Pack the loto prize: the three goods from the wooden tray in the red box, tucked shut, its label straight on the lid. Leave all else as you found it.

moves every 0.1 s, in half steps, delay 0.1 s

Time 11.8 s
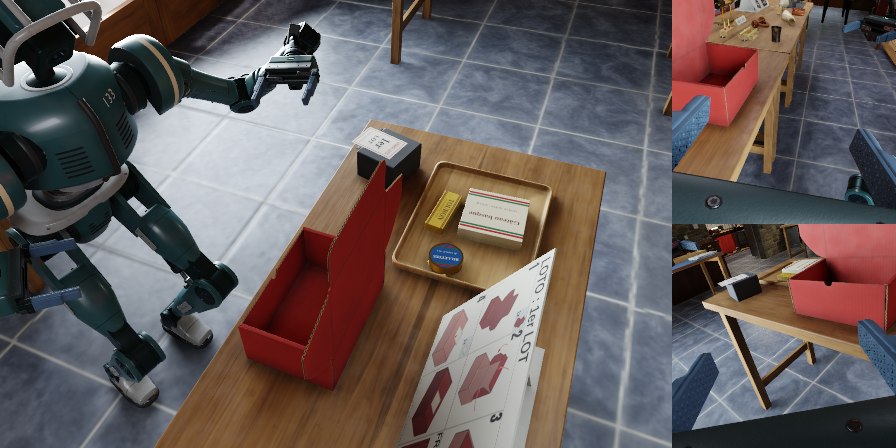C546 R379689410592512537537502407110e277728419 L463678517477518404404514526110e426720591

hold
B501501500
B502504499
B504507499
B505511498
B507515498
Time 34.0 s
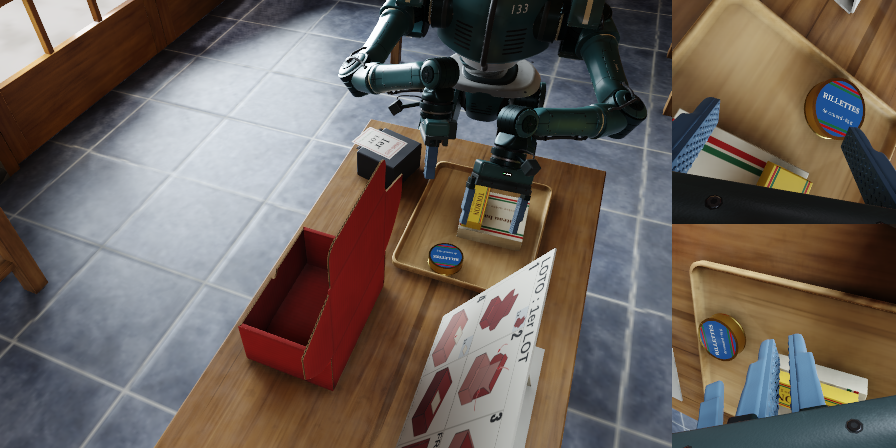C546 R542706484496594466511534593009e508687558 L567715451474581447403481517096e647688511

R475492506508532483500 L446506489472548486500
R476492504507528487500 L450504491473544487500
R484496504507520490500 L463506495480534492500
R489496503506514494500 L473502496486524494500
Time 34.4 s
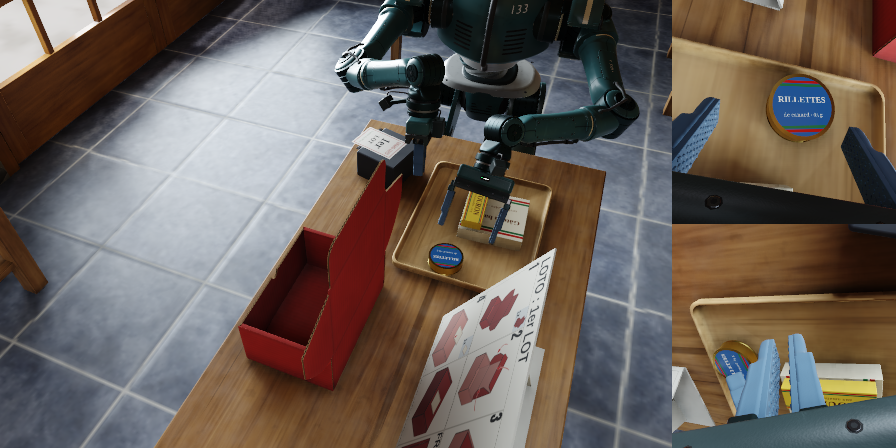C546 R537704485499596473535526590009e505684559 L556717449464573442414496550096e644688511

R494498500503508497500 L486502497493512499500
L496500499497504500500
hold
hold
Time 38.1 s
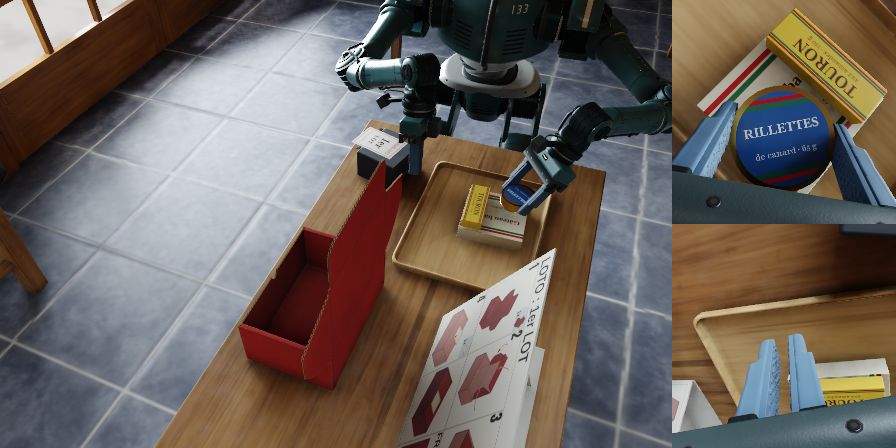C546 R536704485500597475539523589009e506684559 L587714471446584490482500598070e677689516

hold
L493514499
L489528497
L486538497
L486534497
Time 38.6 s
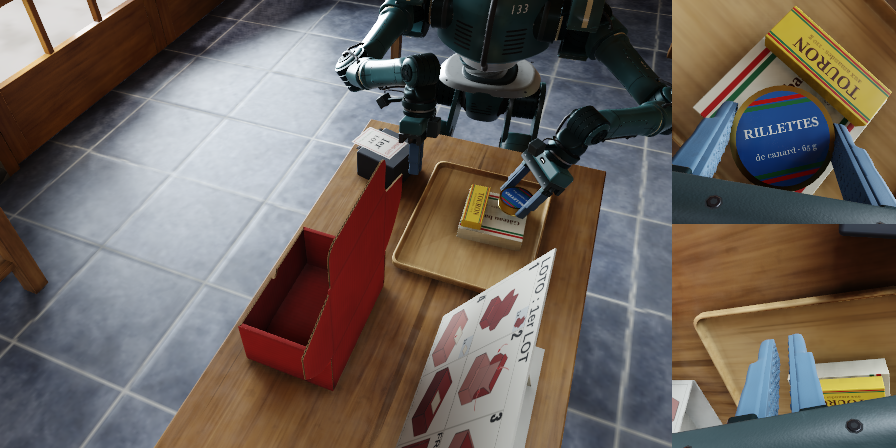C546 R536704485500597475539523589009e506684559 L586718471446584490482500598070e676691516

L490530499
L494522497500500500513
L497514500
hold
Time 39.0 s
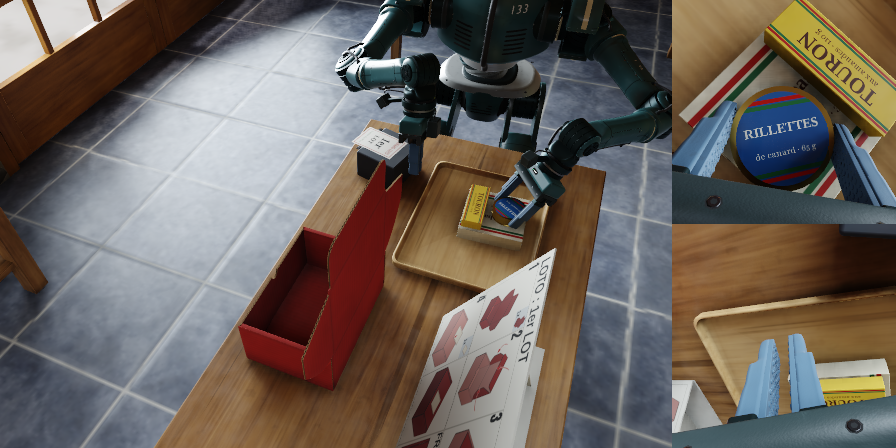C546 R536704485500597475539523589009e506684559 L584724470446584490482500598081e675693516

hold
R503502500 L501498501
R513508496 L507482501
R530516490 L514464500500498500500
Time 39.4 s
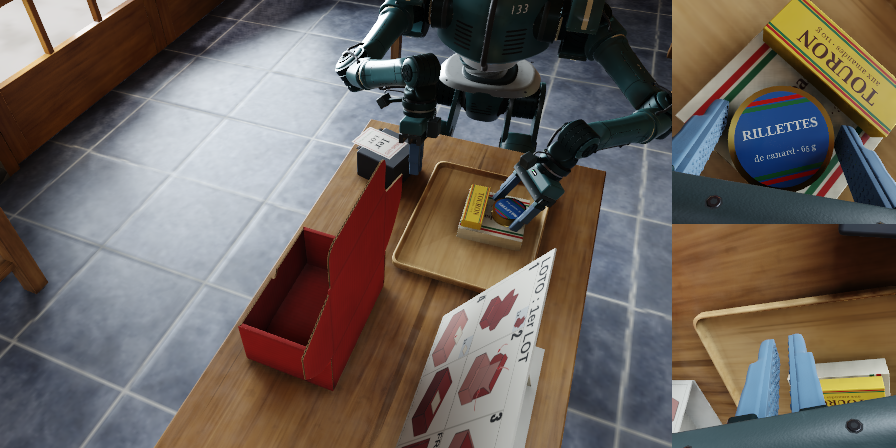C546 R537704485500597475539523589009e506684559 L584723471446584491482500598083e675692516

R548524483 L527452493504482501500
R563532478 L538452487510466501460
R569538475 L538466484514452503460
R566536475 L531482483518444504460
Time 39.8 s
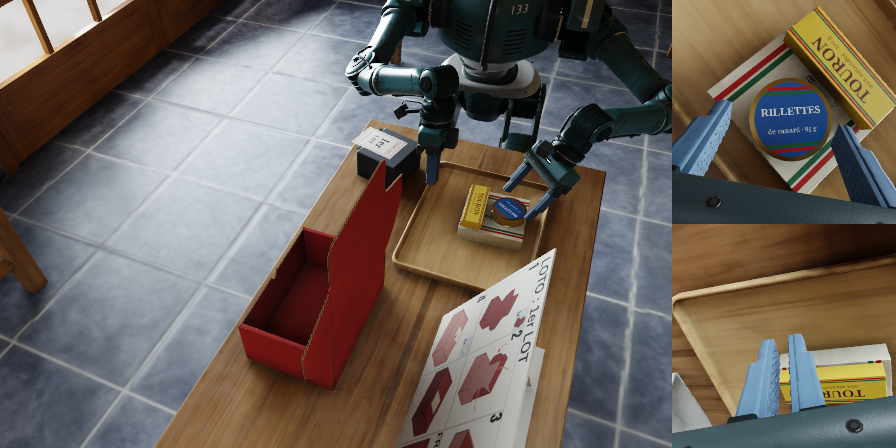C546 R549711480500597475539523589009e515685555 L591714468448584484462494592070e680688517

R552528481 L524494484521440507468
R535518487 L521498487523440508500
R518508493 L517500491524440510500
L513500493524440510500
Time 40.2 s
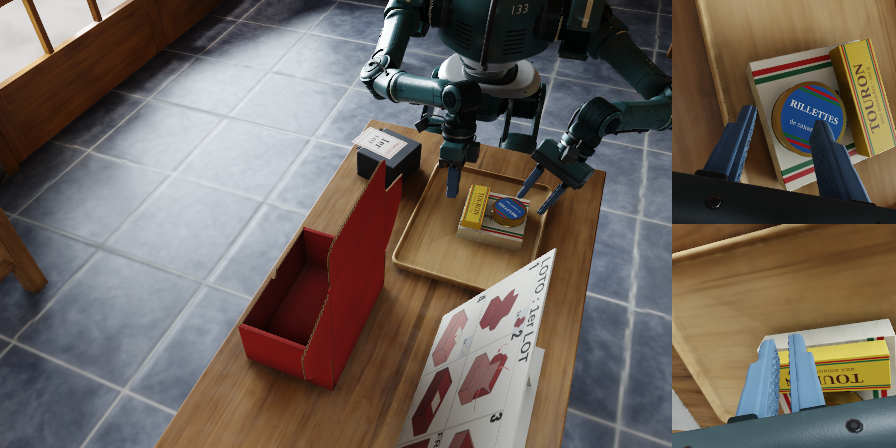C546 R557715477500597475539523589009e521686553 L595713466452585476428478566038e682688518

L511502494524440510500
L510504496524440510500
R500500500 L510504496524440510500
L508502497524440510500
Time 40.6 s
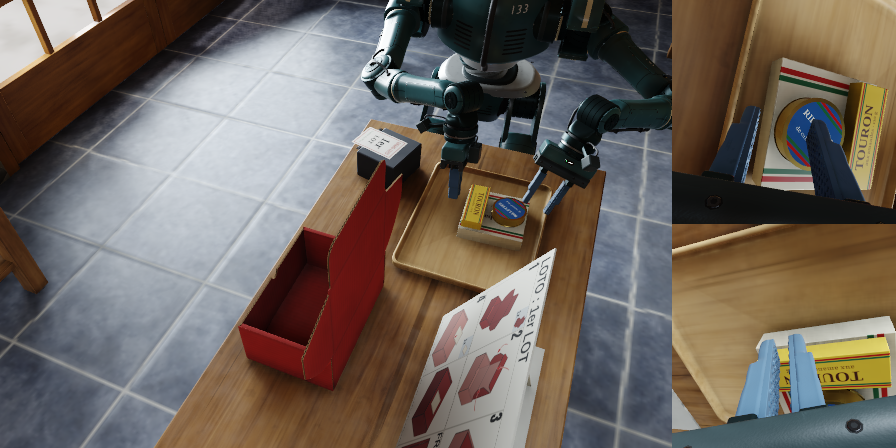C546 R557715477500597475539523589009e521686553 L598714465458586471410464524038e682688518

L506502497524442510500
L506504497526442508500
L507504499524440507500
L507504499524440507500
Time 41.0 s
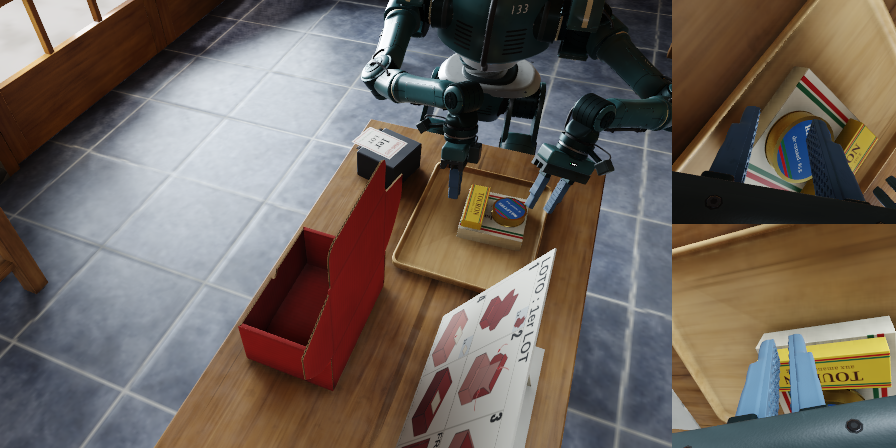C546 R557715477500597475539523589009e521686553 L599714464465589470412459479038e679689517

L506502500524440507500
L506502500526440505500
L507502499524440504500
L507502499524440504500
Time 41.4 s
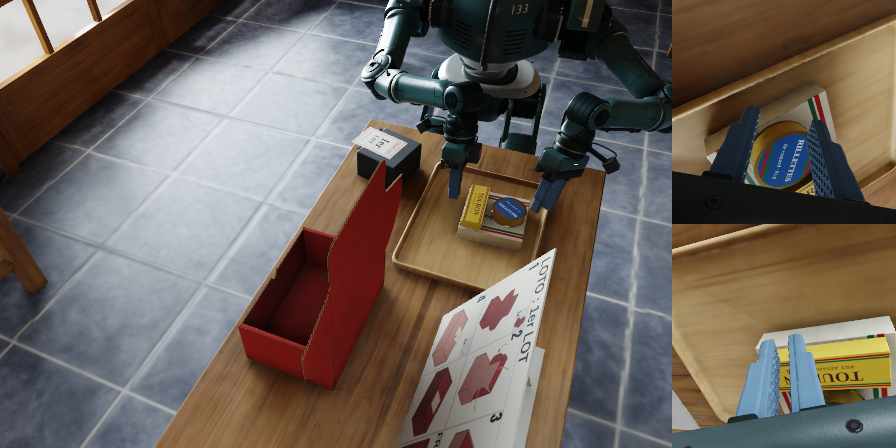C546 R557715477500597475539523589009e521686553 L600715464474593473432463437038e675688515

L507502499523442503500
L506500500521446501500
L506500500516458501500
L504500501511472500500
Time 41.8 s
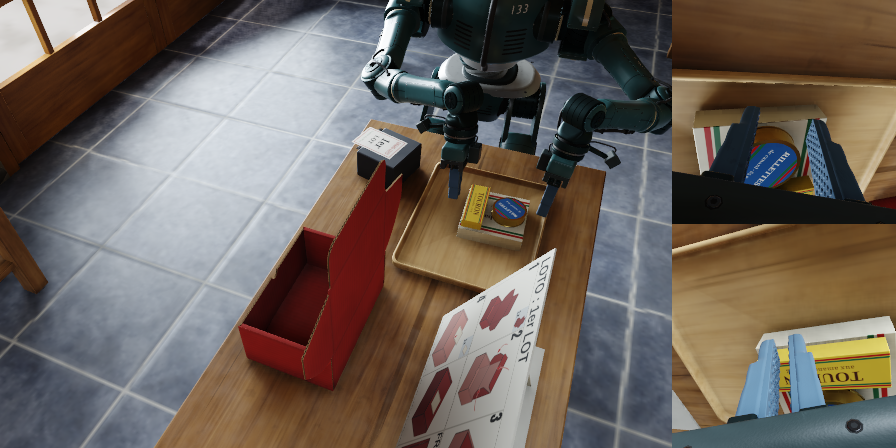C546 R557715477500597475539523589009e521686553 L601715464482596479461473412038e671688514

L503500500506484500500
hold
hold
R500518506 L493516504500502500500
